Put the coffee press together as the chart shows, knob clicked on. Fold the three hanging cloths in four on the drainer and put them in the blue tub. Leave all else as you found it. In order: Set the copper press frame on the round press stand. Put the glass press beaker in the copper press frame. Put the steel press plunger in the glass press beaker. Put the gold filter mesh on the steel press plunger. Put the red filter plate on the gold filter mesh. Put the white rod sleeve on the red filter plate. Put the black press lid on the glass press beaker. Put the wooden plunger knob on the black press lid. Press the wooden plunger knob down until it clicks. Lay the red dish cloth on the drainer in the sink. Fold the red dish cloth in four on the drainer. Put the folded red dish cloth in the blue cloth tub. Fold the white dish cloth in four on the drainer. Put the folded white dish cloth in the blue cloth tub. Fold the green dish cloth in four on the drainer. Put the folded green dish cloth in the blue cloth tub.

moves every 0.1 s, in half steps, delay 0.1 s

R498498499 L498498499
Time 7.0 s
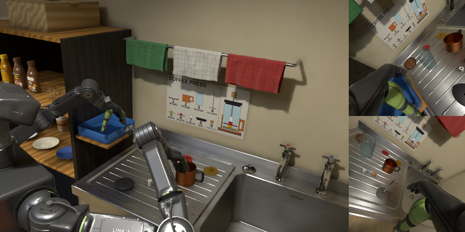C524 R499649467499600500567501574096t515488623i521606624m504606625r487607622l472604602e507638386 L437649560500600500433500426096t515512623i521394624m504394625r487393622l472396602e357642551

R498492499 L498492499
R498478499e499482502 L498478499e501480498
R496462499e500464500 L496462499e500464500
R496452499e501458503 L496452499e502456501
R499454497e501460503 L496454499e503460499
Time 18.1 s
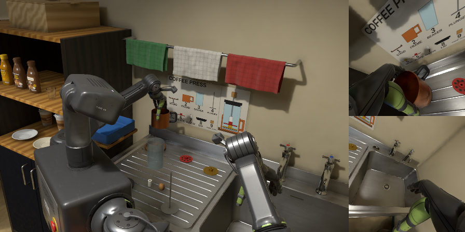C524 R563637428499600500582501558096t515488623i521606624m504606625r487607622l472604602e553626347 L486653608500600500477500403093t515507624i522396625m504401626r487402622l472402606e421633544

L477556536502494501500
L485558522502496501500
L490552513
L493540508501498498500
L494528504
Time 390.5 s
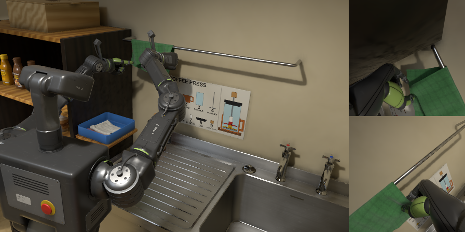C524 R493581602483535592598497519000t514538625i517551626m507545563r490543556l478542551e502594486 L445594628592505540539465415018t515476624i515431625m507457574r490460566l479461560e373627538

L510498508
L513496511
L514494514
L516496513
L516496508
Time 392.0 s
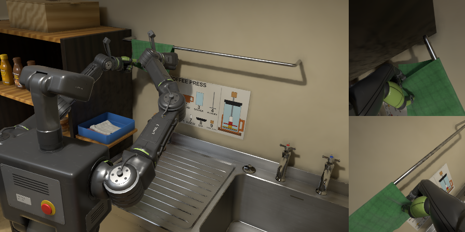C524 R494581602483535592598497519000t514538625i517551626m507545563r490543556l478542551e502594486 L455592631592505540539465415018t515476624i515431625m507457574r490460566l479461560e383621536

hold
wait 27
L500494496t500496500i500504500
hold
Lt500496500i500504500
Lt500497500i500504500
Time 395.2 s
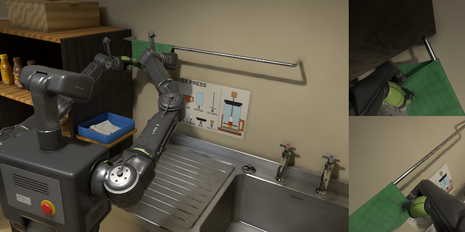C524 R494581602483535592598497519000t514538625i517551626m507545563r490543556l478542551e502594486 L455591631592505540539465415012t515472624i515434625m507457574r490460566l479461560e383620536

L500496496t500497500i500504500
Lt500497500i500504500
Lt500497500i501504500
Lt500497500i501505500
Lt500497500
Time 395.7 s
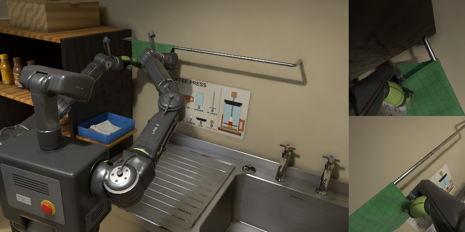C524 R494581602483535592598497519000t514538625i517551626m507545563r490543556l478542551e502594486 L455591631592505540539465415004t515468624i516441625m506457574r490460566l479461560e384620536

Lt500502500i500504500
Li500504500
Li500505500
Li501505500
Li501505499
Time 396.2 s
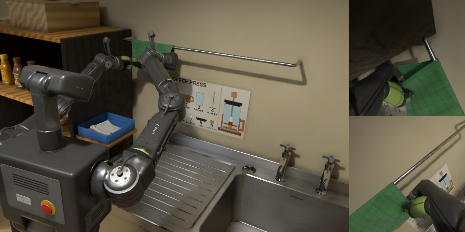C524 R494581602483535592598497519000t514538625i517551626m507545563r490543556l478542551e502594486 L455591631592505540539465415003t515470624i516447626m506457574r490460566l479461560e384620536

Li501505498
Lt500497500i500503499
Li500500501
R499500491 L498496489501500503500t500495500i500501500
R499500485501500503500 L495494481500502504500t499495500
R499502480503500508500 L492492476502502505500t500495500e483500504
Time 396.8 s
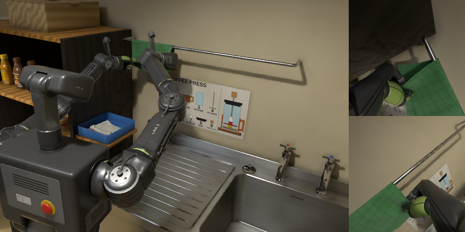C524 R493581601483534592598497519000t514538625i517551626m507545563r490543556l478542551e503594485 L455591630592506540539466415000t515467624i517452625m506457574r490460566l479461560e382621537

R495502479503500508500 L494490472504502506500t500494500
R495504479503500508500 L493488469504500506500t500493500
R494504476503500508500 L493490469502500507500t500493498i501506498m500500499r500499499l500500499
R496506477503500508500 L493490469502502507500t501487495i502512495m500500497r500500497l500500498
R496504481503500508500 L492490471504502506500t501482493i503516493l501500497
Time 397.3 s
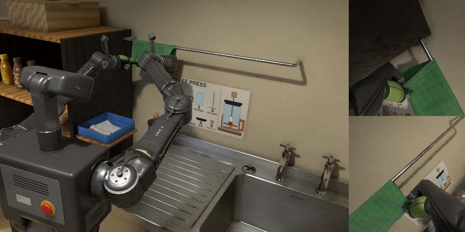C524 R492582596481530593598504519000t514538625i517551626m507545563r490543556l478542551e509595482 L453589623591510539541470414000t515465625i517452625m506457574r490460566l479461559e376622537

R498504484502500507500 L492490476502502505500m500500497r500500497
R498502484502500505500 L493492478502502505500m500500497r500500497l501499497
R498500489 L498494484m500500497r500500497
Lm500500497r500500497l500500498
Lm500500497r500500497l500500498
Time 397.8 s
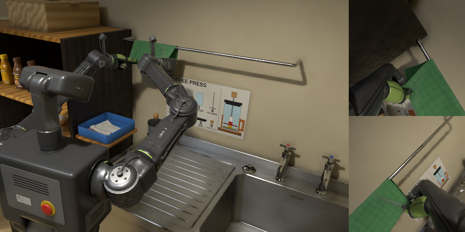C524 R492583593480527594598508519000t514538625i517551626m507545563r490543556l478542551e511596481 L451588618591513538541474412000t515465625i517453624m507456569r490460561l479460555e374623538

L499498497m500500497l500500498
Lm500500497r500499498l500499498
Lm500500497r500499498
Lm500499498l500499499
R497496497 L499496497r500499499l500499499
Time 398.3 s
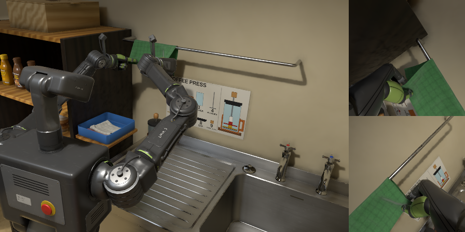C524 R492583593479527594598508519000t514538625i517551626m507545563r490543556l478542551e511596481 L451588618591513538540474412000t515465625i517453624m507456564r490460558l479460552e374623538

Lm500499499
L500496496r499499499l500499499
Lr499499499
Lr500499499
Lr500498499
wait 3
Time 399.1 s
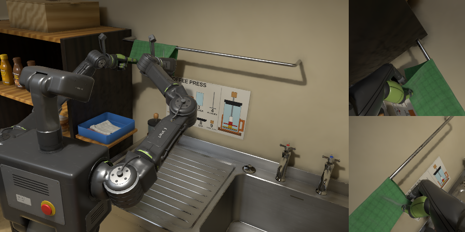C524 R491583593479527594598508519000t513538625i517551626m507545563r490543556l478542551e511596481 L451587618591513538540474412000t515465625i517453624m507455563r490457556l478458551e374623538

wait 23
R496496488500500504500 L494492487501500503500
R492494477502500507500 L490486477502502507500
R490490470502502507500 L488480470502504507500
R487488467502502507500 L488476465503504508500
R487488463503502510500 L483476461503504510500
